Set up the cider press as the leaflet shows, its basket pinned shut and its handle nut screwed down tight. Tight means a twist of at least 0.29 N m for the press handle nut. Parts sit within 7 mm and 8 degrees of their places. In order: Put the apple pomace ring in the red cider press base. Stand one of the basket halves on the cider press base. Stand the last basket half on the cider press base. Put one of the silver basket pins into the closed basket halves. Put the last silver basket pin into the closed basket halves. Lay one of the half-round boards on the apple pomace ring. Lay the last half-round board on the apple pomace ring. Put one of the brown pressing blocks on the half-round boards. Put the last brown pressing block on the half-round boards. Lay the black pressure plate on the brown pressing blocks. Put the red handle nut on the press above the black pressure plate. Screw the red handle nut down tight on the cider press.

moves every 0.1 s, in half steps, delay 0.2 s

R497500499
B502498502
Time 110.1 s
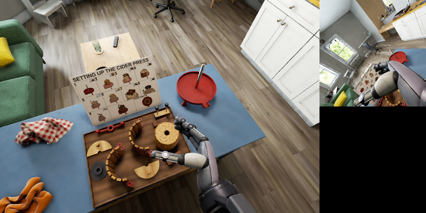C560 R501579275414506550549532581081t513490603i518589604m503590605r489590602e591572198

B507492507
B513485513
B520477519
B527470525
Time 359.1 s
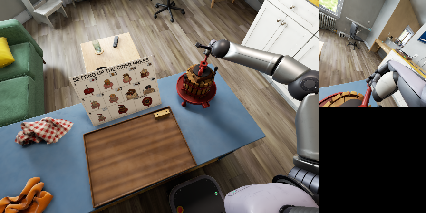C560 R561645406477592530546483587000t517537568i515537604m505537562r491534555e610592316

R538500402i499504501
R509498396i499504501
R483498394i499505501
R456500403i499504501
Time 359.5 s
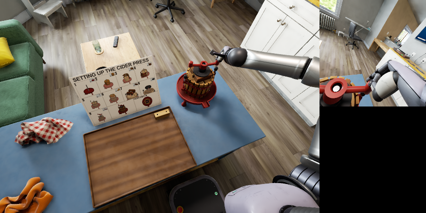C560 R570645393476592530546483587000t517537568i515540604m505537562r491534555e623586309

R433500416
R414500439
R401500460
R396500488
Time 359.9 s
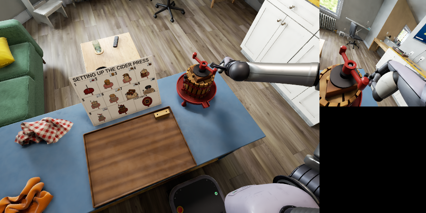C560 R562645377477592530546483587000t517537568i514541605m505537562r491534555e620581306

R395500515
R406500541
R418500562i499502500
R440500581
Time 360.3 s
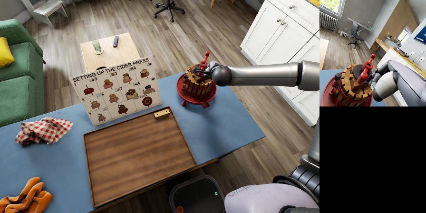C560 R545645376477593530546484587000t517537568i514541605m505537562r491534555e605582309

R462500594
R491500600
R519500600
R546498591
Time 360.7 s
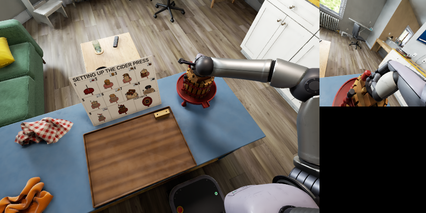C560 R535646390477593529546484587000t517537568i514540605m505537562r491534555e594591314

R567498576
R585498555
R598498533
R604498504
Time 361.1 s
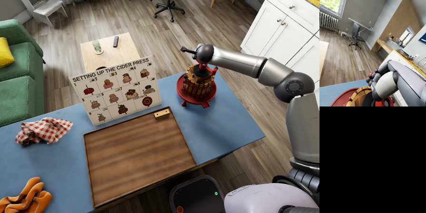C560 R545646407477593529546484587000t517537568i515540604m505537562r491534555e596597318

R604498479
R592498451i499504500
R577498430i499505501
R554500409i499505501
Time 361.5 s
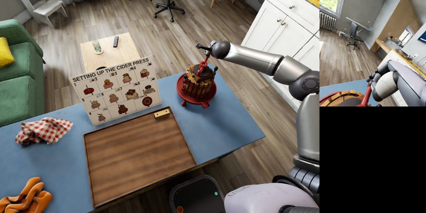C560 R560646407477593530546483587000t517537568i514540604m505537562r491534555e611593316

R531500399i499505501
R502500395i499505500
R477500396
R450500406i499504500
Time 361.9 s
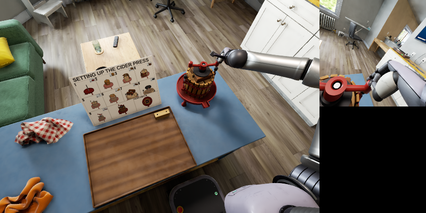C560 R570646392476592530546483587000t517537568i514542605m505537562r491534555e624586309

R429498421
R411498443i499503500
R399500466i499503500e427494514
R396500496i499502500
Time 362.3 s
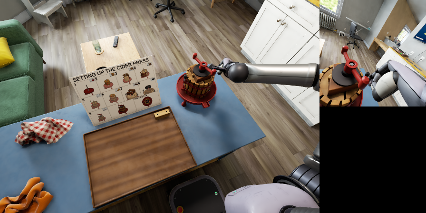C560 R560646376477592530546483587000t517537568i514543605m505537562r491534555e620582307

R398500520
R409500546
R421500567
R444500583i499503500
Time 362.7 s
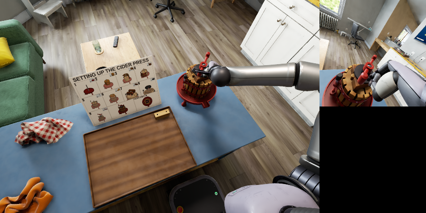C560 R543646378477593530546484587000t517537568i514542605m505537562r491534555e605584311

R467500595i499503500
R498500600i500502500
R525500599
R551498588
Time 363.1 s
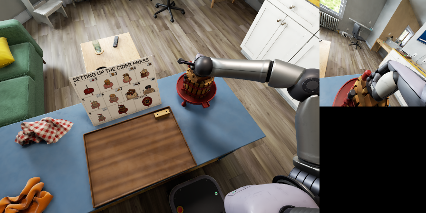C560 R535647393477593529546484587000t517537568i514541605m505537562r491534555e594593315

R573498573
R589498550
R599498528i499504500
R603498498
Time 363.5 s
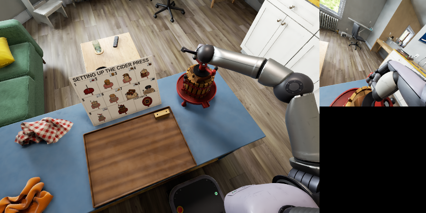C560 R546647407477593529546484587000t517537568i515540604m505537562r491534555e597598318

R599498475i499505501
R581498456i499505501
R559500447i499505501
R536500451i499505501
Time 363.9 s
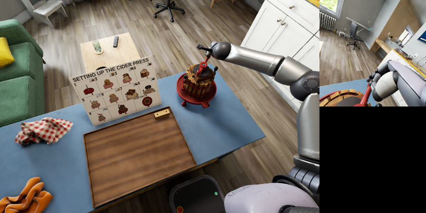C560 R561647406477593530546483587000t517537568i514541605m505537562r491534555e612594316

R519498461
R509498476
Ri499504500
Ri499504500
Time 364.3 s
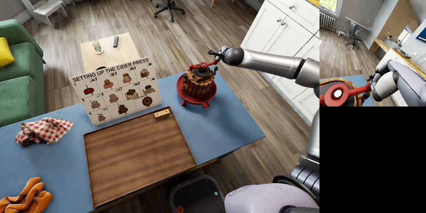C560 R568647399477592530546483587000t517537568i514542605m505537562r491534555e620591313

Ri499504500
Ri499504500
Ri499504500
R500498493i499503500
R503498482i499503500
R506498474i499503500
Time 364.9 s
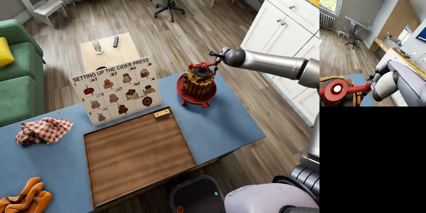C560 R568647398477593530546484587000t517537568i514543605m505537562r491534555e620591313

R505498469i499503500
R505498472i499503500
Ri499503500
Ri499503500
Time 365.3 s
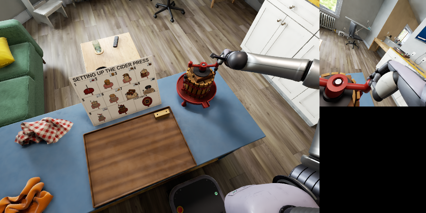C560 R569647394477593530546483587000t517537568i514543605m505537562r491534555e623589311

Ri499503500
Ri499503500
Ri499502500
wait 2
R499498491
R498498485
R500498479
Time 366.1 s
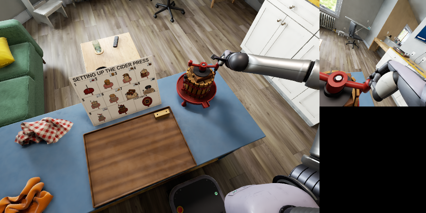C560 R569647393477593530546484587000t517537568i514542605m505537562r491534555e623589311

R497498479
hold
R498496489
hold
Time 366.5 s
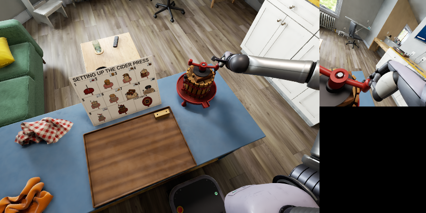C560 R569647390477593530546484587000t517537568i514543605m505537562r491534555e625588310

hold
Ri500501500
R498498497
Ri500501499
Ri500501499
R499498494i500501499
R497498488i500501499
R496498481i500501499
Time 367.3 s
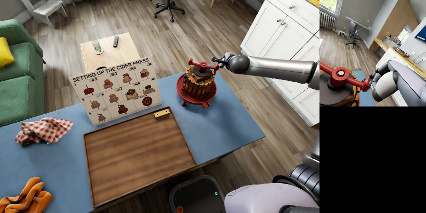C560 R569647390477593530546484587000t517537568i514543605m505537562r491534555e625588310

R496498477i500500499
R495496480i500500499
hold
Ri500499499
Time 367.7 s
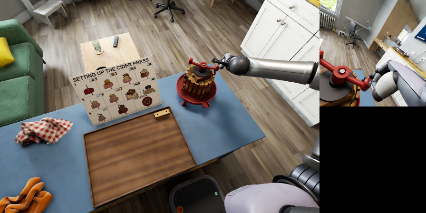C560 R569647388477593530546483587000t517537568i514544606m505537562r491534555e626588309

Ri500498499
Ri500497498
Ri500497498
Ri500496498
hold
Ri501496498
R497498490i501496498
R495498487i501495498
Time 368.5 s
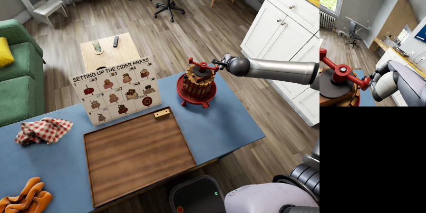C560 R569647387477593530546484587000t517537568i514545606m505537562r491534555e626587309

R493498483
R492496482i500495498
Ri501494498
Ri501494497
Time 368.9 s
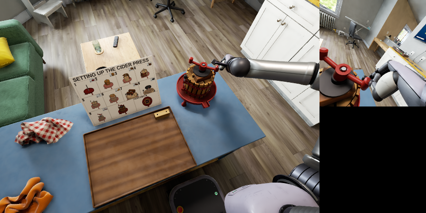C560 R569647386477593530546484587000t517537568i514544606m505537562r491534555e626587309

Ri501494497
Ri501493497
Ri501493497
Ri501493497
Ri501492497
Ri501492497
R498494497i501492497
R502490508i501491496
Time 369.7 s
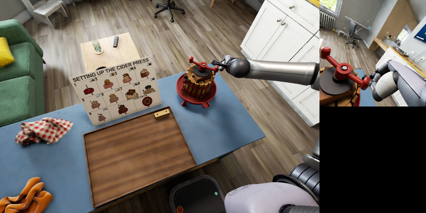C560 R569647386477593530546483587000t517537568i514544606m505537562r491534555e626587309

R505472513
R505442509i501493497
R504416491i501496498
R509406464
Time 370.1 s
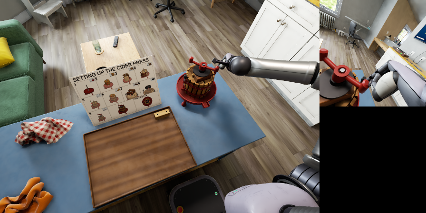C560 R569643388477593530546484587000t517537568i515537603m505537562r491534555e626586308

R514412441i500501500
R519426422
R518444423
R514460436e541494467
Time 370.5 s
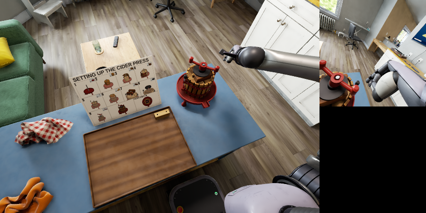C560 R572629380476592530546483587000t517537568i515537603m505537562r491534555e632581301

R507474457
R503486477
hold
hold
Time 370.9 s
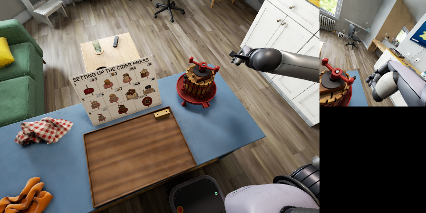C560 R574623371476592530546483587000t517537568i515537603m505537562r491534555e637580296

hold
hold
hold
hold
R498500501
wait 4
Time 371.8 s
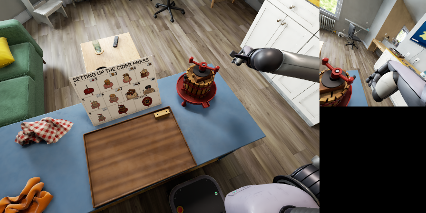C560 R574623371477593530546484587000t517537568i515537603m505537562r491534555e637580297

Rt500501502i499503502m500500501
Rt500499514i499514504m499501510r500499504
Rt498485531i498531504m499510527r500502522
Rt496461533i502541501m498535538r498524543
Rt496458521i502534498m499546531r498548541
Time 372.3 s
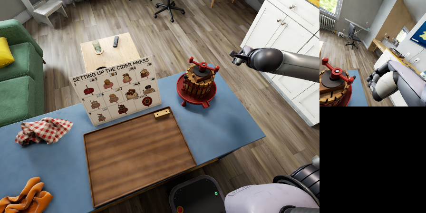C560 R574623371477593530546484587000t517535583i514551607m504537575r492532563e637580297

Rt498468506i502523496r498549523
Rt499484499i502511497m500521502r500535504
Rm500511500
Rt500497499r500507499
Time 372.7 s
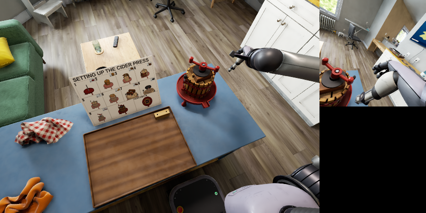C560 R574623371477593530546484587081t513491604i516588604m503585605r489586603e637580297

Ri501501500
hold
hold
hold
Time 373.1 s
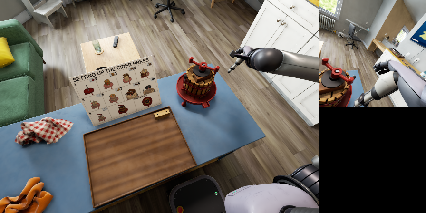C560 R574623371477593530546484587081t513489603i518590604m503589606r489590603e637580297

Rm500500499
hold
hold
hold
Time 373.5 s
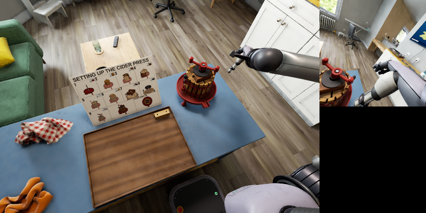C560 R574623371477593530546484587081t513489603i518589604m503589605r489590603e637580297

hold
hold
hold
hold
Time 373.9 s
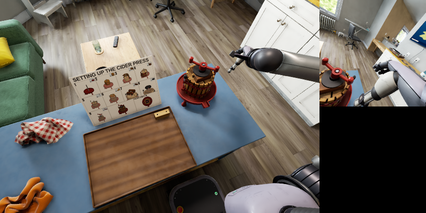C560 R574623371477593530546484587081t513489603i518589604m503589605r489590603e637580297

done
